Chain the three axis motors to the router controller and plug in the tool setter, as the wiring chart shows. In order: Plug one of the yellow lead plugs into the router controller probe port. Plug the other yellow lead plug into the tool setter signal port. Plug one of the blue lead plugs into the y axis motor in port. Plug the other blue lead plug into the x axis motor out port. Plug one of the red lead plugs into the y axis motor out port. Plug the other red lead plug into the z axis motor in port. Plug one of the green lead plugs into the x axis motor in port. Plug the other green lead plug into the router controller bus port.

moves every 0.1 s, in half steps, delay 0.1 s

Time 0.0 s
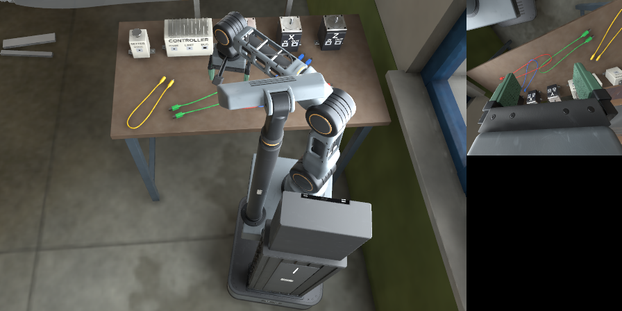C563 R496742434499600500401499515094e559708381

hold
B500500502
B500500509
B500500518
B500500528
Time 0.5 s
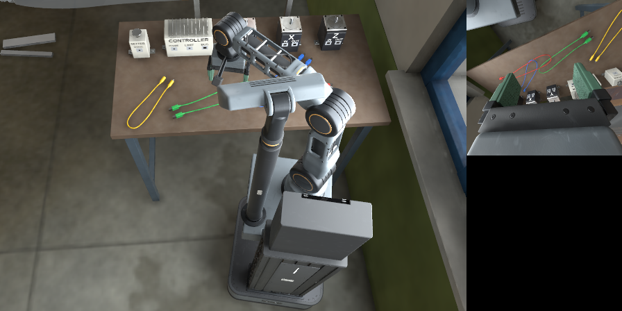C563 R494742433499600500401499513094e559708381

B500500536
R499500498 B500500544
B500500551
B500500558
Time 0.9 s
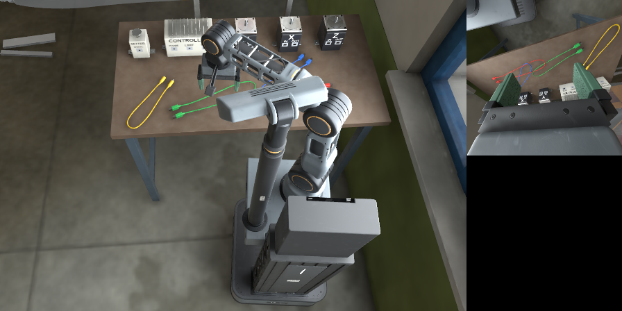C563 R486742424499600500400499500094e557708380

B500500564
B500500569
B500500574
B500500578
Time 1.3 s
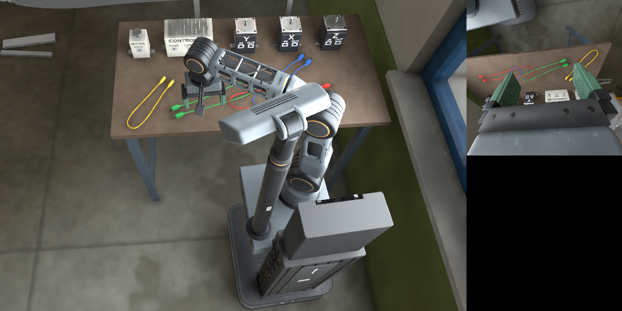C563 R475742407499600499402499480094e553708379

R499500498 B500500581
B500500583
B500500585
B500500584
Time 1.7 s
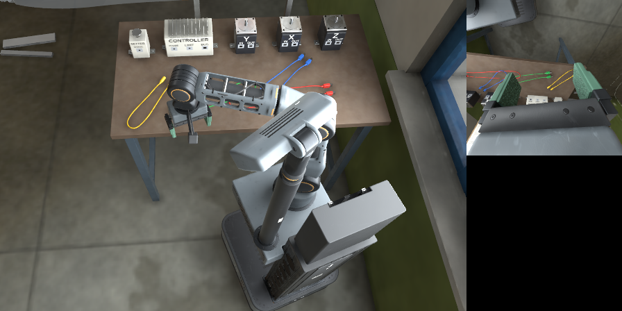C563 R466742384500600499410499457094e549708376

B500500583
B500500581
B500500579
B500500575
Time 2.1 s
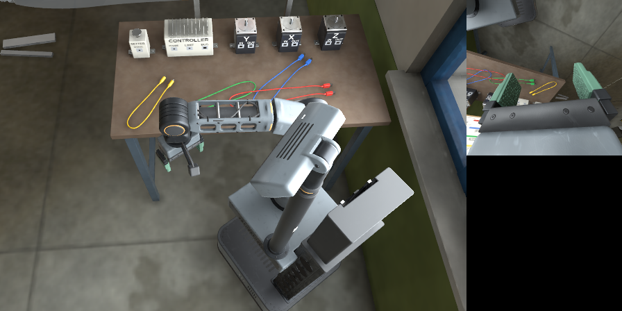C563 R464742361500600499423499436094e546708372

B500500570
B500500563
B500500557
B500500550
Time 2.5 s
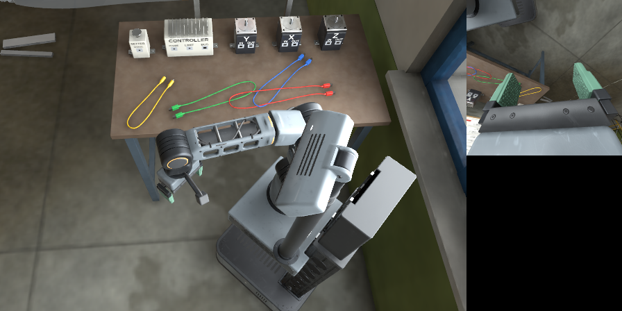C563 R466742342500600499437499423094e544708369

R499500503 B500500542
B500500534
B500500526
B500500518
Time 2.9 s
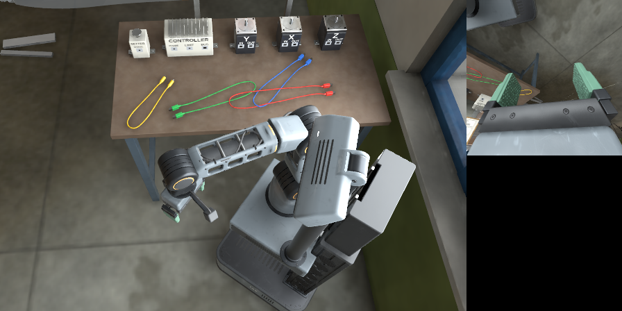C563 R469742332500600499445499416094e544708367

R501500502
B501500498
B502500488
B505500477
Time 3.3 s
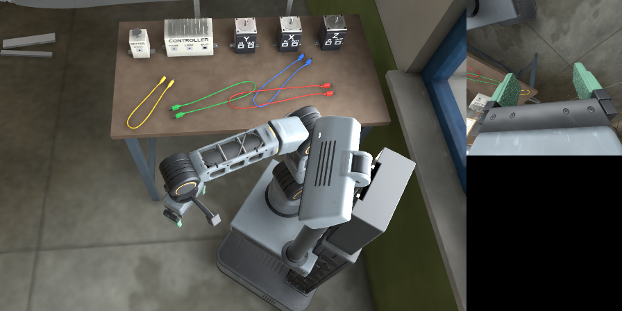C563 R469742332500600499446499416094e543708367

R498500501 B507500465
R497500504 B509500456
B511499447
B512499440
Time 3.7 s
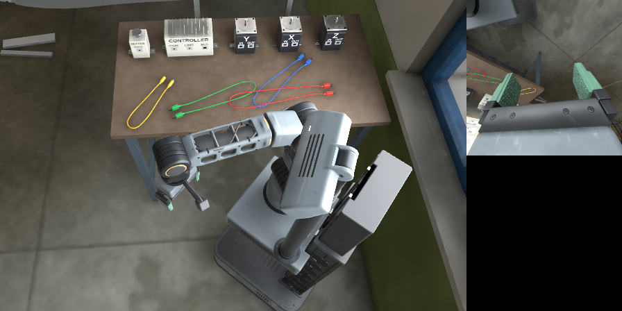C563 R462742346500600499436499423094e541708372

B514499433
B515499429
B516499424
B517499420
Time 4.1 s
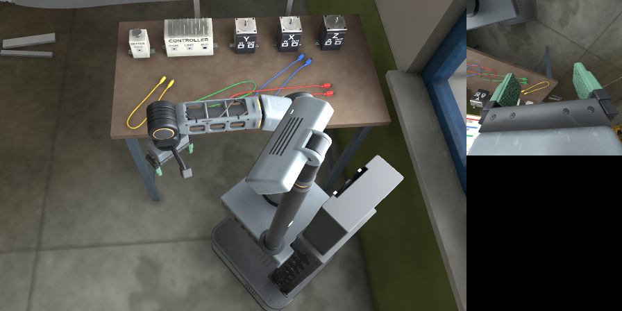C563 R456742371500600499421499439094e539708380

R501498502 B518499418
B517499419
B517499420
B516499423
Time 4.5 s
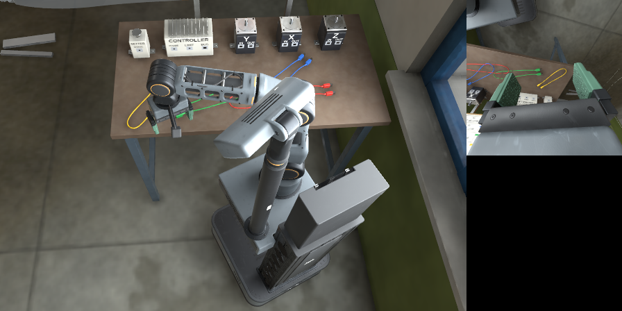C563 R456742401500600499409499459094e538708390

B515499428
B514499433
B513499440
B511499448
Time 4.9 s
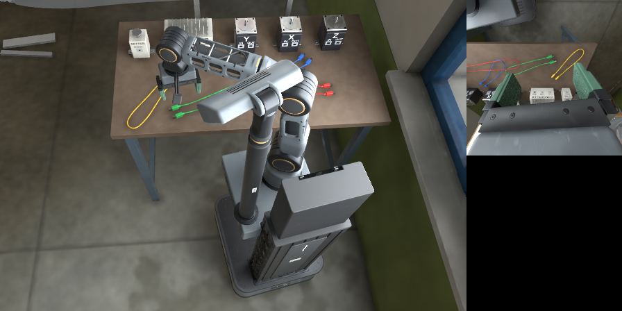C563 R461742426499600499402499479094e539708398

B509499458
B507499468
R499500498 B505499478
B503500488
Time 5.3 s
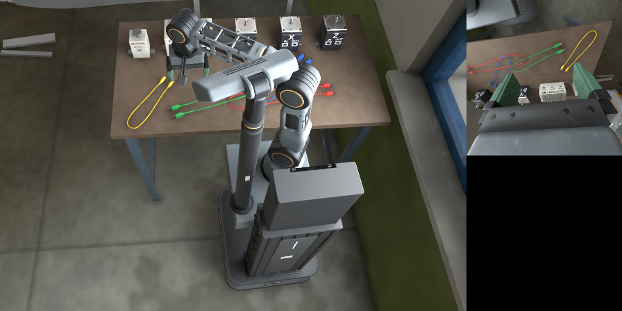C563 R466742438499600499401499489094e541708402

R498500496
R499500498
hold
hold
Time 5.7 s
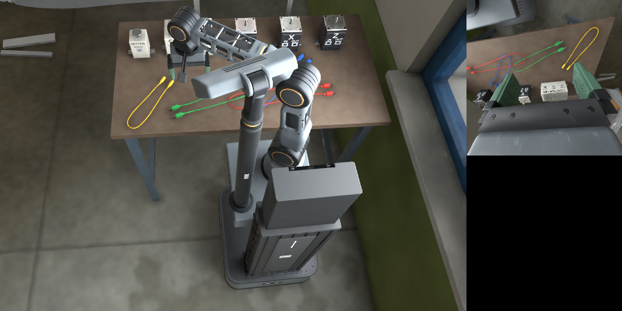C563 R466742438499600500401499490094e540708402

hold
R500508500e500510500
R500524500e500524500
R500540500e500536500
R500550500e502540499
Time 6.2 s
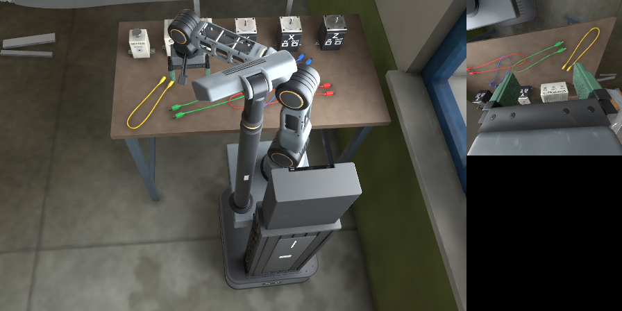C563 R466745438499600500401499490094e541710402

R500548500e502542499
R500546500e502542499
R500540500e500542500
R500540500e500542500
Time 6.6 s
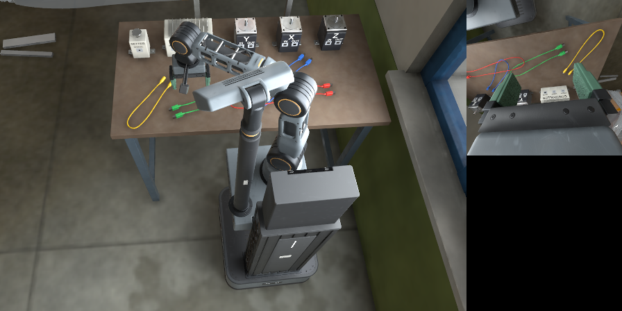C563 R466757438499600500401499490094e541721402

R500536500e500542500
R500524500e498538501
hold
hold
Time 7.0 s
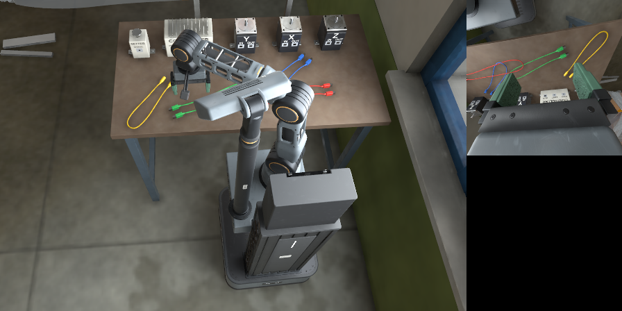C563 R466762438499600500401499490094e540728402

hold
hold
hold
R496510509500502500460
R490522519502506499460
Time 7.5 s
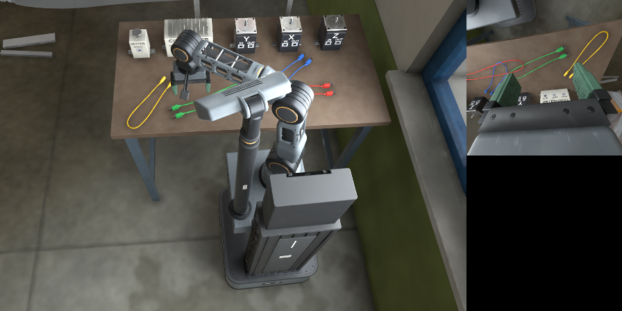C563 R466762438499600500401499490094e540728402

R480542535504510500460
R471560549505514502460
R463576562507518501460
R456584572506520499464
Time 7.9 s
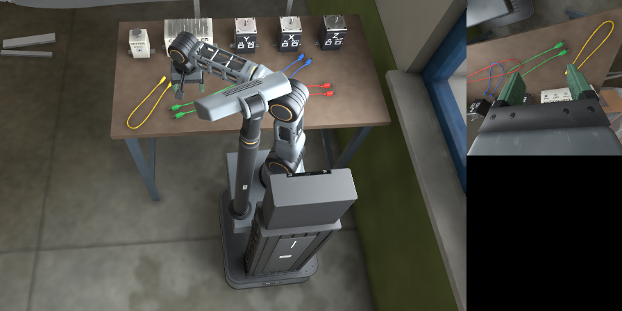C563 R461772447499600502400499498065e533729406

R453588574508520498500
R454586576509520500500
R454586576509522500500
R455584578509522500500
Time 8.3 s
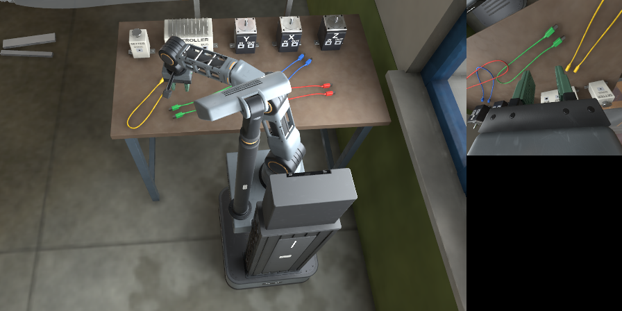C563 R451791463501600508401500514034e519734416

R453582579509522500500
R451580580509522500500
R454580576509522500500
R459578569508520498500
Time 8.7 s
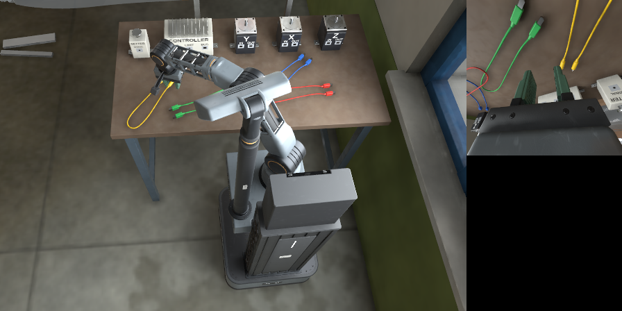C563 R441808479504599513405500530034e505746427

R472568551506514499500
R483556532504508500500
R491534514
R496516505
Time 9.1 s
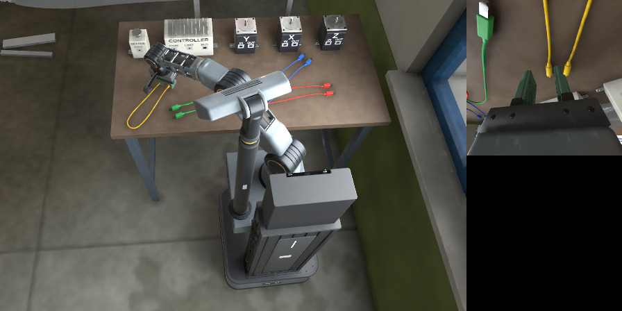C563 R435822489507599515408501539034e498754433

R498506501
hold
hold
hold
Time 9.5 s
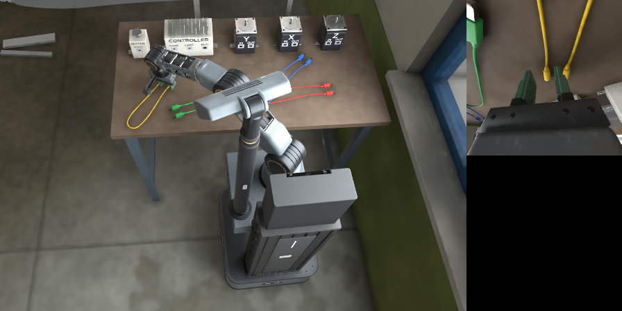C563 R435823489507599516408500539034e498754433

hold
R499502503500502500493
R499504503500506500500
R499508503500510500500
R497508504500510500500
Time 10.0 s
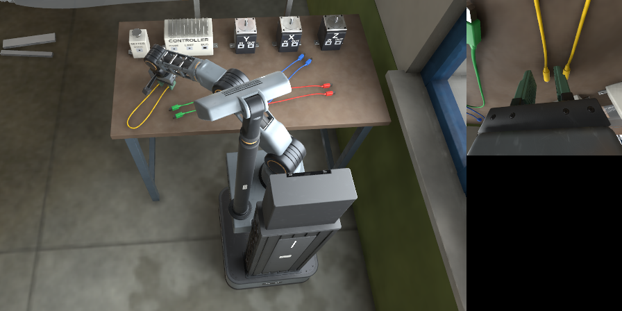C563 R435824490507599516409500542031e498755434

R497510504500510500500
R497510504500510500500
R499508503500508500500
R499508503
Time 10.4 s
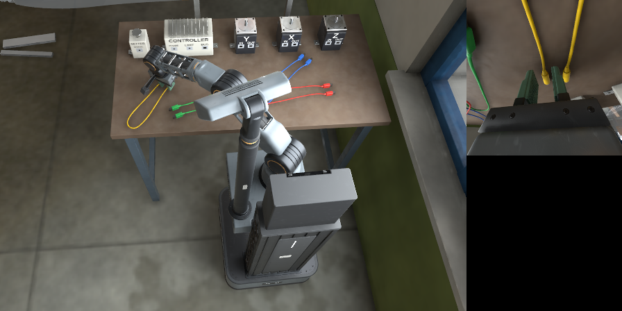C563 R434826490509599515413500549027e496757435

R500510500
R500510500
R500510500
R500508500
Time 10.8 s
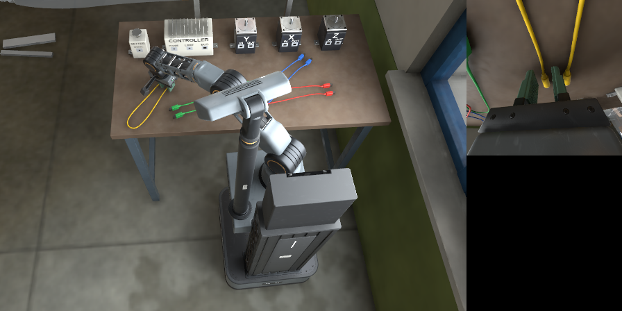C563 R434828490508599515413500549027e496758435

R502510499
R502510499
R500510500
R500500500
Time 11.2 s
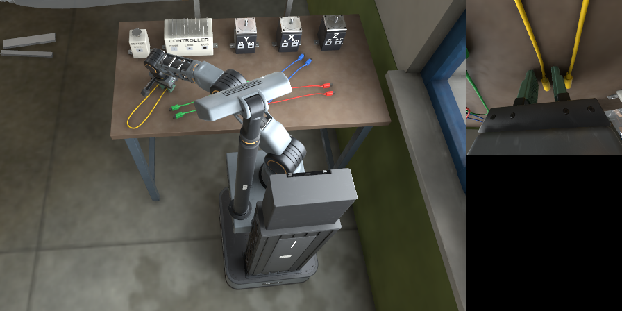C563 R434829490508599515413500549027e496758435

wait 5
R500500500500500500497
hold
R500500500500502500473
hold
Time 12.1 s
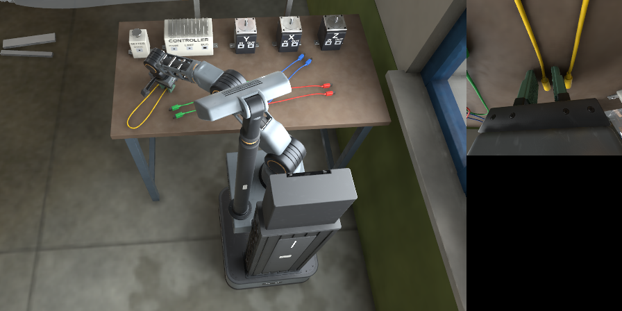C563 R434829490508599515413500549027e496758435

hold
hold
hold
hold
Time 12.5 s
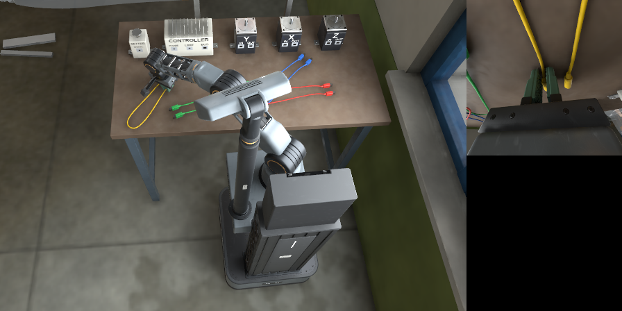C563 R434829490509599515413500550011e496758435

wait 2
R500490500
R500474500
R501450502501496502500
R506430508501492502500
R524416524503480505500
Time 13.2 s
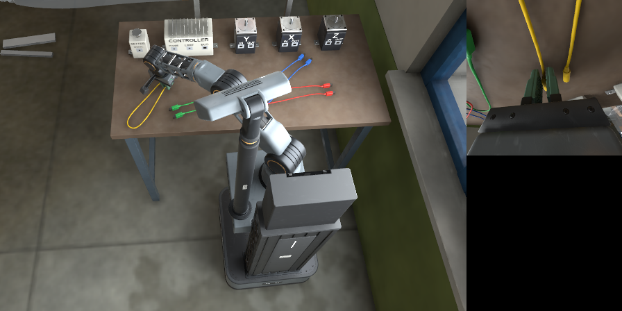C563 R434822491507599515412499548011e498755434

R538414543506464511500
R553428558504452516500
R559450566503444519500
R556490572503446519500
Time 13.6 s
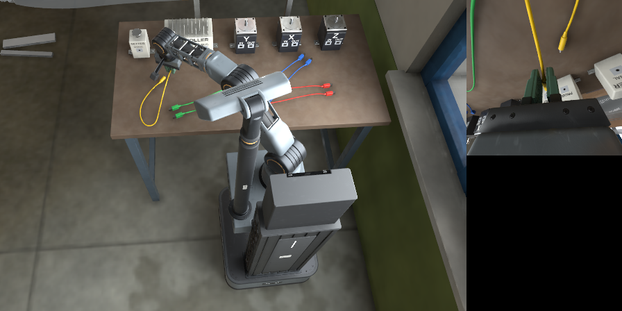C563 R443805500493598518403490521011e510746435

R544524572501454515500
R523546558500470509500
R507544539500486504500
R500528518501496502500
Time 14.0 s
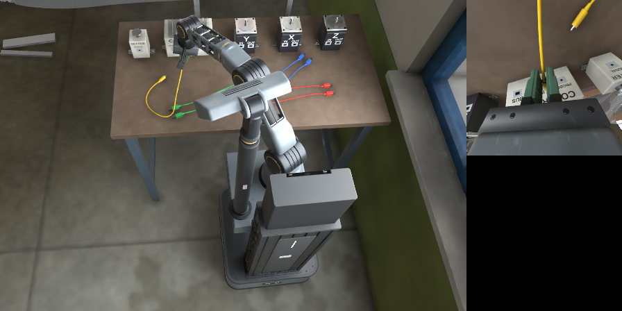C563 R451811514479597515402480492011e513749441

R500514509
hold
hold
R500500500
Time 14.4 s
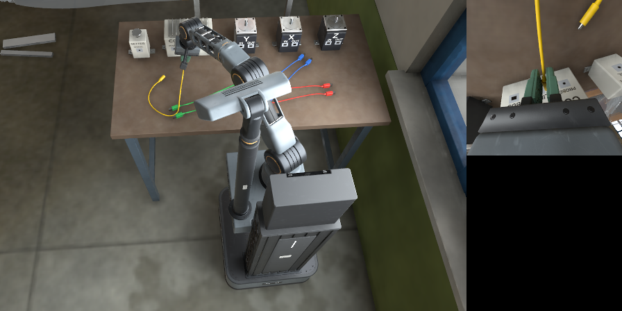C563 R451813516478596515402479492011e513750442

R500500500500498500500
hold
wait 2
R494502501
R488504502
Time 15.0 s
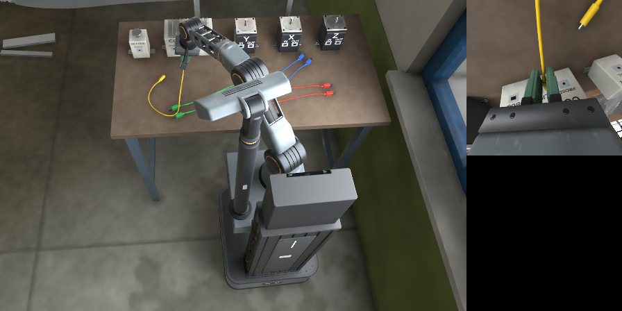C563 R451813516478596515403479491011e512750443

R475510504
R466514504
R460518505
R460518505501500502500
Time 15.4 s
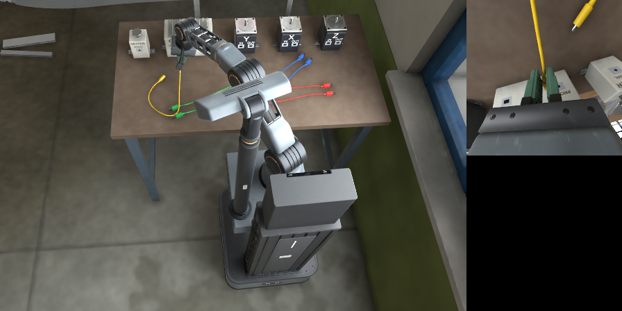C563 R445816517479596515403480491011e508755445

R464514505
R473510505
R486506503
R494504501
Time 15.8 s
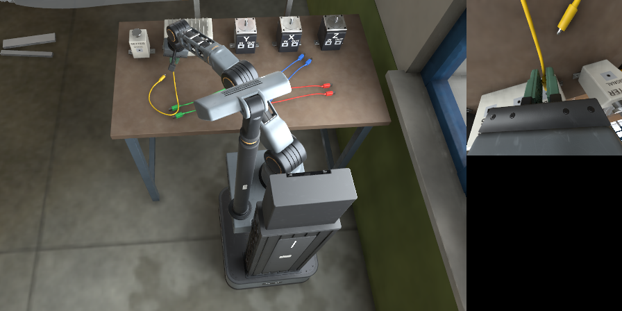C563 R438819518478596515403479491011e504760447

R497500499
hold
hold
hold
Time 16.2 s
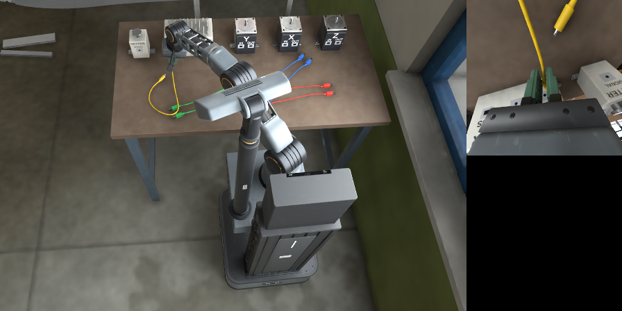C563 R437819518478596515403479491011e504760447

hold
R503500501
R505498502
R506496503
R506496503
R507496505
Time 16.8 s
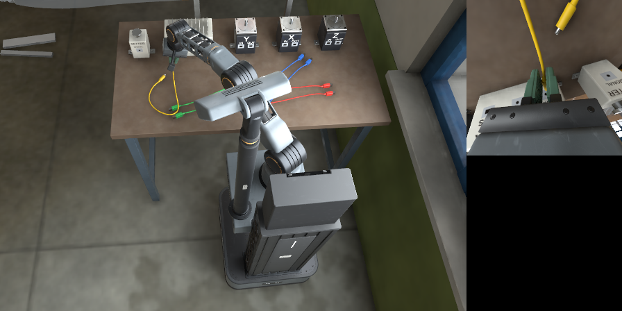C563 R438818518478596515403479491011e504760447

R507498505
R505498509
R503498510
R500500509
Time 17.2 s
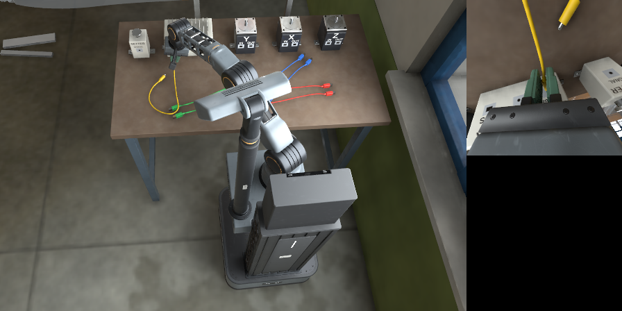C563 R440818520478596515403479491011e505760448

R498500510
R498500510
R498500510
R498498513
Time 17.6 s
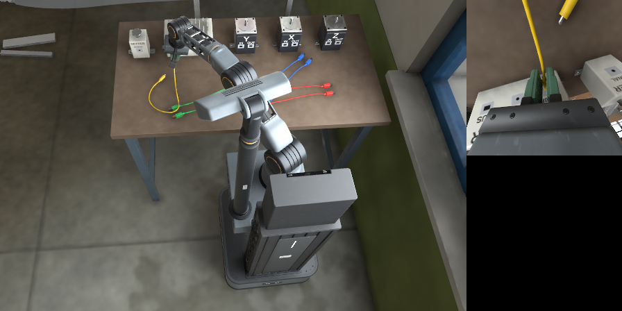C563 R439818521478596515403479491011e504763449

R498500514
R497500515
R498500517503500501500
R498500517
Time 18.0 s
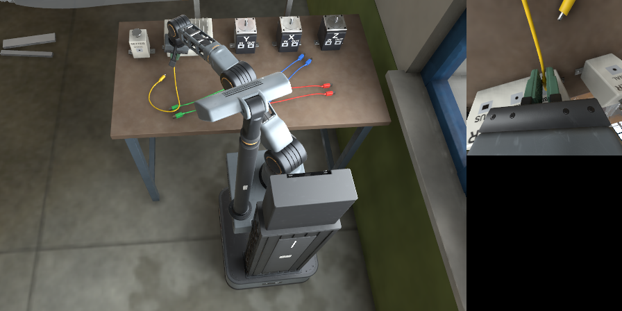C563 R439818523478597514403479491011e504765451

hold
hold
R499500503
R499500498
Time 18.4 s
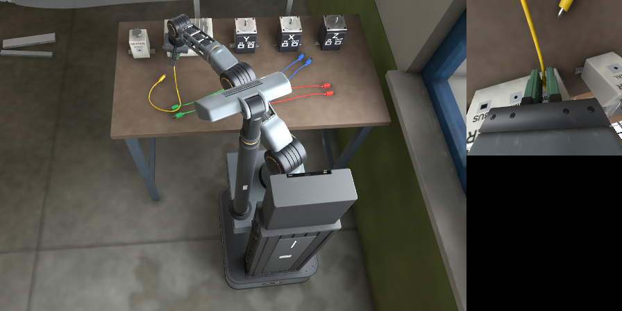C563 R439818523478596515403479491011e504765451

hold
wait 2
R502500499500500500510
R502500499500500500509
hold
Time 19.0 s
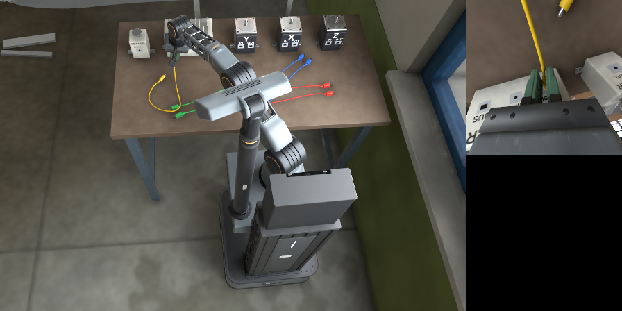C563 R439818523478596516403479491011e504764450

hold
hold
hold
R500498500
R504488498
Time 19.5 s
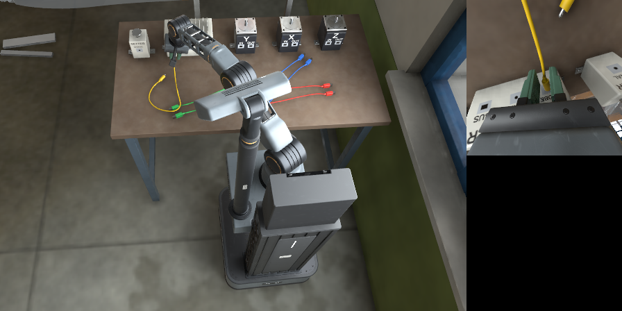C563 R439818523478596516403479491020e504764450

R505476493
R509454482499504498500
R508440467500508496500
R491444444501522493500
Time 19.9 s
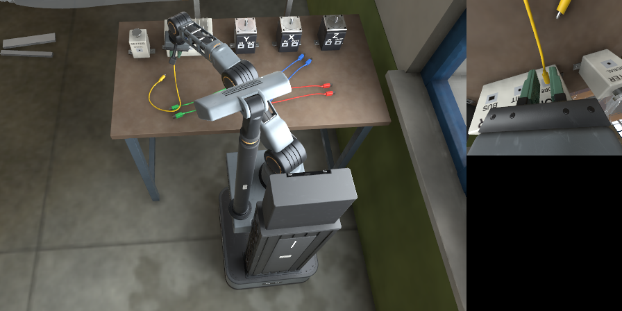C563 R441809519480597516402480494020e506759447

R475460425500536487514
R458488418498546483500
R448514421497550481500
R448540430495550482500
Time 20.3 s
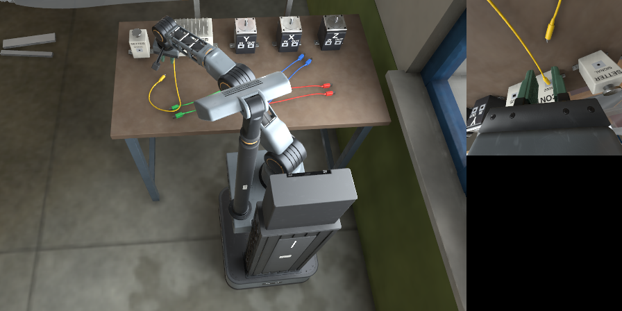C563 R433806503496598519404492525034e499757439

R454554443496544484500
R473556465497528490500
R486550482498514496500
R496532493
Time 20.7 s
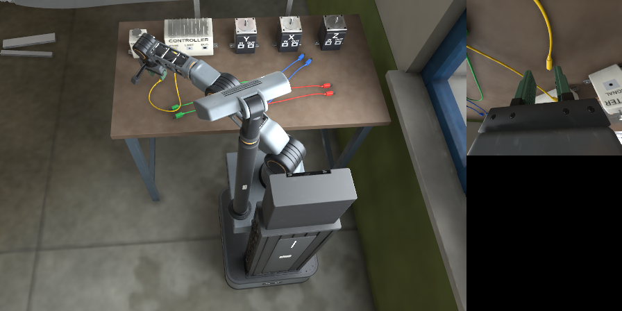C563 R426817494508598516411500546034e491766438

R498516496
hold
hold
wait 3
R497506508500508500491
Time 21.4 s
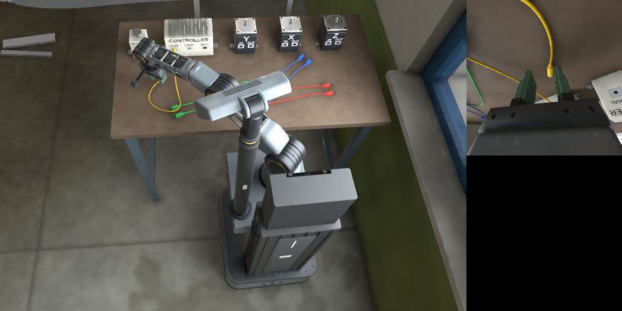C563 R426819494508598516411500547034e491766437

R495512516500514500500
R494518519500516500500
R495520516500516500500
R496526509
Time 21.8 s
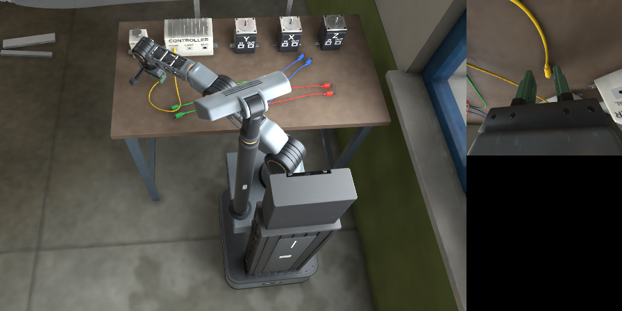C563 R425822497509598515416500555025e488773440

R499530503
R502526499500500500500
R500520500
R500516500
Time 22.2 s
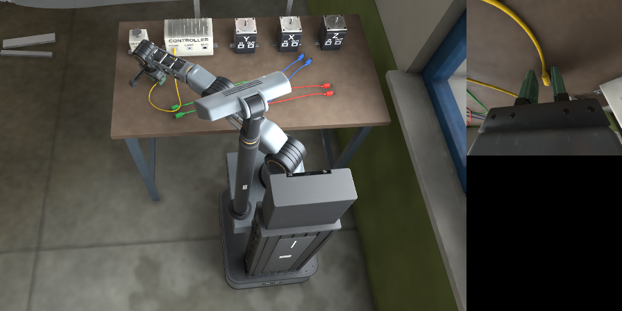C563 R425827497510598514418500557025e488774441

R500508500
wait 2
R500500500500500500475
R500502500
hold
